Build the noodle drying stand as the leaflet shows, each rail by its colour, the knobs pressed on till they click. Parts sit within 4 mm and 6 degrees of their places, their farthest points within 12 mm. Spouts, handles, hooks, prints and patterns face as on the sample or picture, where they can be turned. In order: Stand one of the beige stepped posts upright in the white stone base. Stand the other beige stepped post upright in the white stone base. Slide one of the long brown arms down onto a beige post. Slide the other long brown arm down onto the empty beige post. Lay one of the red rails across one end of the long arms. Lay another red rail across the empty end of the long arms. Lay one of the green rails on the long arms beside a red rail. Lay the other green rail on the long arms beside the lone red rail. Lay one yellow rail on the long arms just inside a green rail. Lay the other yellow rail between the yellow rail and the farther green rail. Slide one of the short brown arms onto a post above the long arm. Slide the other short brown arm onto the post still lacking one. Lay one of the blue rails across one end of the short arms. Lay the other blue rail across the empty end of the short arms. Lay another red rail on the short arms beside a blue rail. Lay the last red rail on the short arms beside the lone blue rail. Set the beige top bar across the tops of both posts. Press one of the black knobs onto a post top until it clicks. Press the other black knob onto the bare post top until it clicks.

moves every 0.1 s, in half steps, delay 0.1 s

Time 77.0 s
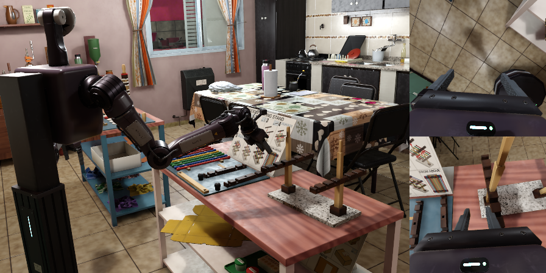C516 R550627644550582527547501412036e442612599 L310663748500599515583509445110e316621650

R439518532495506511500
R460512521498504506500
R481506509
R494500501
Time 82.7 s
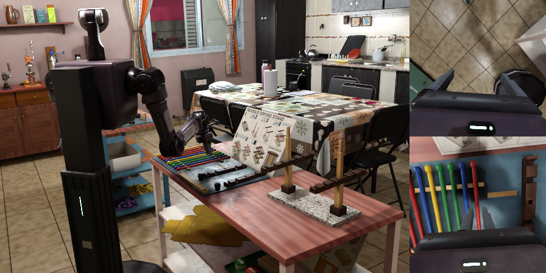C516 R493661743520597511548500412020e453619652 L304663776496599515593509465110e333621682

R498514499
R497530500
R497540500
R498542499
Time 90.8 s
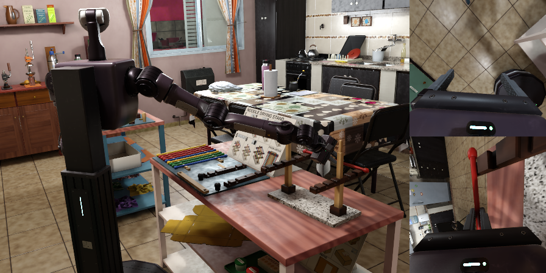C516 R627637623573564523445576465011e502585639 L305663776496599515593509465110e333621682

R497512500
R497506500
hold
R497496498
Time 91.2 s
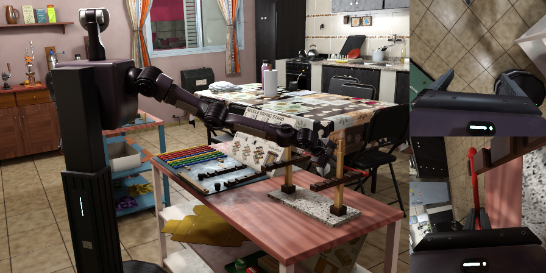C516 R626640623573564523445575465011e502584637 L305663776496599515593509465110e333621682

hold
R497496498498500499510
hold
R497498500
hold
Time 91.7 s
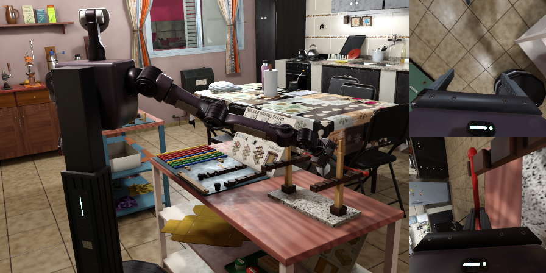C516 R626640623574564522445575464011e502585637 L305663776496599515593509465110e333621682

hold
hold
R496496499
R488488496
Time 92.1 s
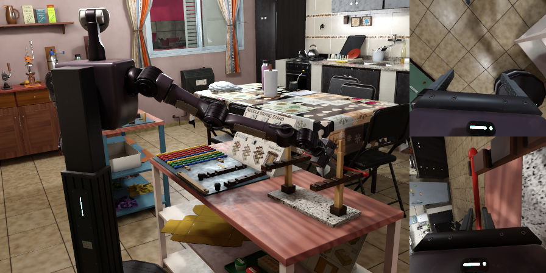C516 R627640623574564522445575464021e502585637 L305663776496599515593509465110e333621682

R479482495
R473480493
R471478489
R465476480499498502500
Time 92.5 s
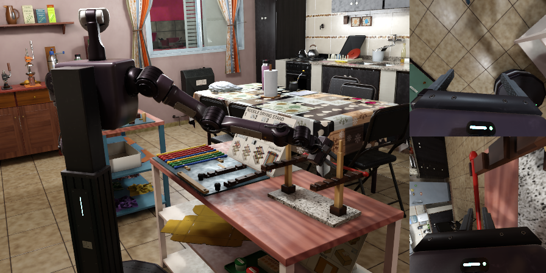C516 R622637622574564522445575464021e499589642 L304663776496599515593509465110e333621682

R458476472494496505500
R451478469491496506500
R446478473490496507500
R442482478489496509500
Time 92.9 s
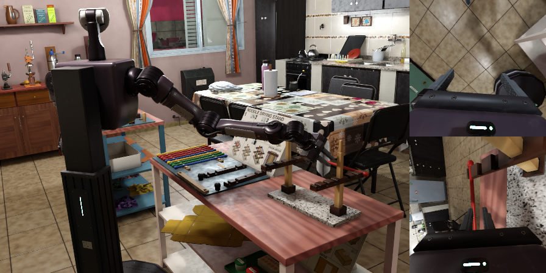C516 R613632616571568520443571459021e494595646 L305663776496599515593509465110e333621682

R440484484486494509500
R437486491483494510500
R434488496483494510500
R432490505483492510500
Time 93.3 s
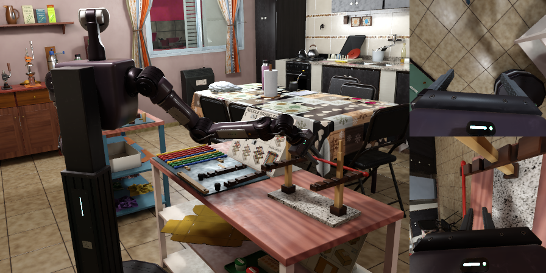C516 R599629613565575515440562449021e487602648 L305663776496599515593509465110e333621682

R430492511482492511500
R426494520482490511500
R424494529482488511500
R425496539481486513500
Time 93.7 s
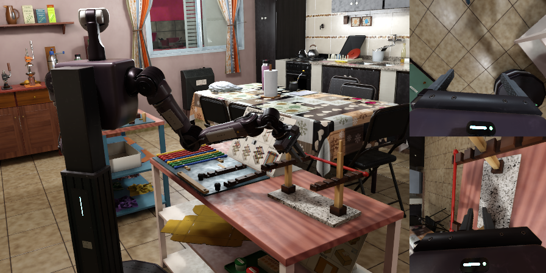C516 R584628617558581508440549437021e476610649 L305663776496599515593509465110e333621682

R425500549479486512500
R427502566479484512500
R431506578481480513500
R439510587485478511500
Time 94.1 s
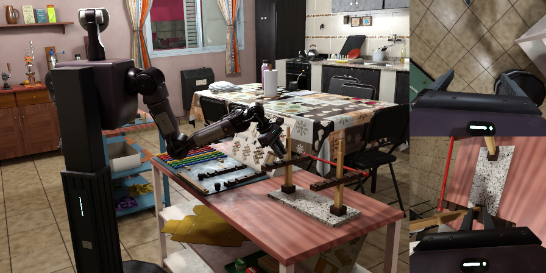C516 R567627630549587500444532423021e461617645 L304663776496599515593509465110e333621682

R444514593489480509500
R449516597490480507500
R452518596490478507500
R455520596492478507500
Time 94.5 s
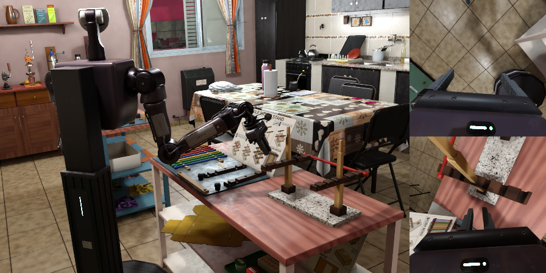C516 R556631650544590499455521413021e451620639 L304663776496599515593509465110e333621682

R457522597495478506500
R454522597495478506500
R453520595496480505500
R452520593498480503500
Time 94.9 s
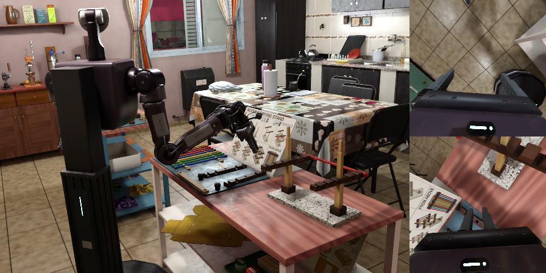C516 R545636672539592501470514406021e449620634 L304663776496599515593509465110e333621682

R450522592498478503500
R447522590498480506500
R446520592498480506500
R444520590499480504500
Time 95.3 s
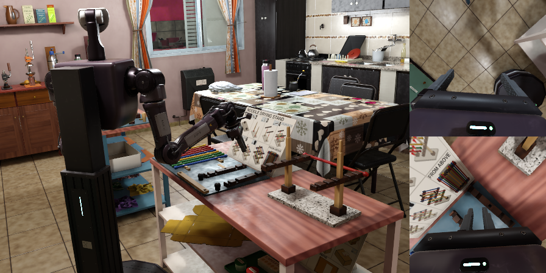C516 R533641696535593505486510402021e451620634 L304663776496599515593509465110e333621682

R442520589499480504500
R441518588499480504500
R438518586500480503500
R436516584499480502500
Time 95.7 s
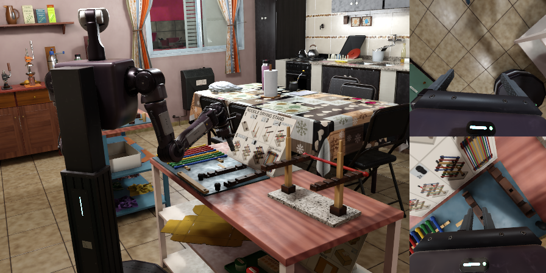C516 R521645713532594508499509400021e453619637 L304663776496599515593509465110e333621682

R436516582498482503500
R436516582498482503500
R433516582499482502500
R429516580499482502500
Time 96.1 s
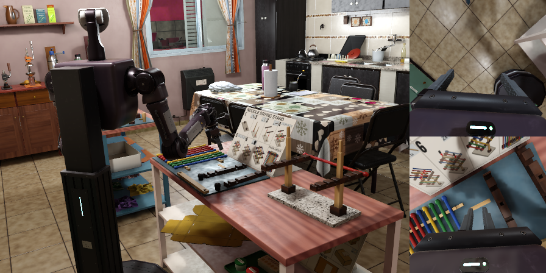C516 R507649732529595510513507401021e457619644 L304663776496599515593509465110e333621682

R429514577499482502500
R429514577500482500500
R427514576498482499500
R424514573498482499500
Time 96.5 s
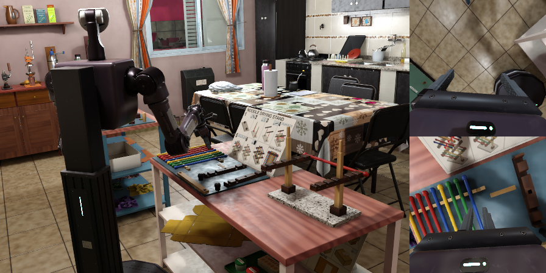C516 R491653750528595513526505404021e459617654 L304663776496599515593509465110e333621682

R423514572498482499500
R424516571500482497500
R423516568498482496500
R431514561498484496500
